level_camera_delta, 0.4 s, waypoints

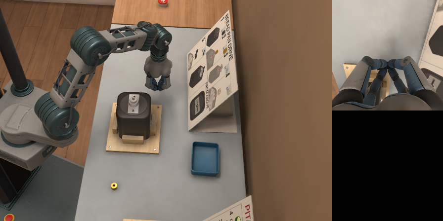R 2 1277 1088, -1 100 -1, 72 0 -69, 11, tips 0 -15 157, 15 0 157, 0 15 156, -15 0 157. Base. Camera 1360, 2 80 60, 100 -3 0

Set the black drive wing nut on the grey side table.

R501562502501500499489t500507496i489498494m500492496r511498494 B500500500
